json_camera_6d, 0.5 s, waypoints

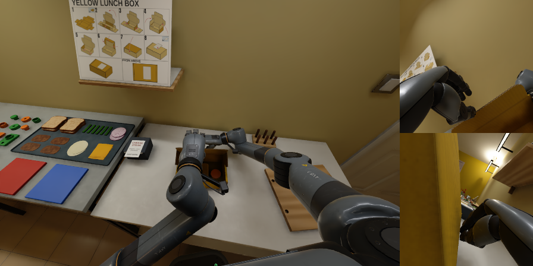R 0 102 791, -58 67 47, -82 -47 -34, 0, tips 17 43 124, 24 55 125, 6 52 124, -13 52 121. L -4 45 523, 2 8 100, -4 100 -8, 22, tips 17 -27 124, 25 -66 125, 6 -66 125, -14 -66 121. Base. Camera 1508, 0 -69 -72
{"right": {"position": [0.000, 0.102, 0.791], "rotation": [0.006, 0.578, -0.816, -0.817, -0.468, -0.337], "gripper": 0.000, "thumb": [0.017, 0.043, 0.124], "index": [0.024, 0.055, 0.125], "middle": [0.006, 0.052, 0.124], "ring": [-0.013, 0.052, 0.121]}, "left": {"position": [-0.004, 0.045, 0.523], "rotation": [0.999, 0.038, -0.025, -0.040, 0.996, -0.078], "gripper": 0.022, "thumb": [0.017, -0.027, 0.124], "index": [0.025, -0.066, 0.125], "middle": [0.006, -0.066, 0.125], "ring": [-0.014, -0.066, 0.121]}, "base": [0.000, 0.000, 0.000]}

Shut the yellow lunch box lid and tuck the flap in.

{"right": {"position": [0.001, 0.103, 0.787], "rotation": [0.004, 0.579, -0.815, -0.818, -0.467, -0.336], "gripper": 0.001, "thumb": [0.017, 0.047, 0.123], "index": [0.024, 0.052, 0.124], "middle": [0.006, 0.050, 0.124], "ring": [-0.013, 0.052, 0.121]}, "left": {"position": [-0.004, 0.054, 0.546], "rotation": [0.999, 0.039, -0.029, -0.041, 0.997, -0.067], "gripper": 0.023, "thumb": [0.017, -0.027, 0.124], "index": [0.025, -0.066, 0.125], "middle": [0.006, -0.066, 0.125], "ring": [-0.015, -0.066, 0.121]}, "base": [0.000, 0.000, 0.000]}
